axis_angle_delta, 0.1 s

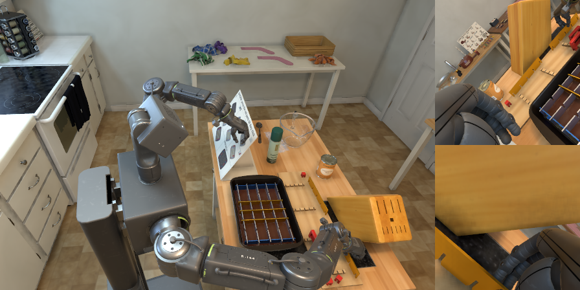R 695 -261 955, 12 -3 -99, 97 -22 12, 6, tips 12 29 104, 20 49 105, 6 48 105, -9 33 55, -18 32 50. L 442 227 1173, 5 -3 -100, -90 43 -6, 9, tips 13 -29 104, 20 -50 106, 5 -50 105, -8 -33 55, -18 -33 50. Base. Camera 41 -575 1894, 27 72 -64, 94 -33 3

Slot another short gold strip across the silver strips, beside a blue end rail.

right position: 0.0 0.0 0.0; rotation: -0.11 0.09 0.99 0.1; gripper: 0.2; thumb: 0.0 0.3 0.0; index: 0.0 -0.4 0.0; middle: 0.0 -0.3 0.0; ring: 0.0 0.0 0.0; little: 0.0 0.0 0.0
left position: 0.0 0.0 0.0; gripper: 0.9; thumb: 0.0 0.1 0.0; middle: 0.0 0.0 0.0; ring: 0.0 0.0 0.0; little: 0.0 0.0 -0.1
base: 0.0 0.0 0.0
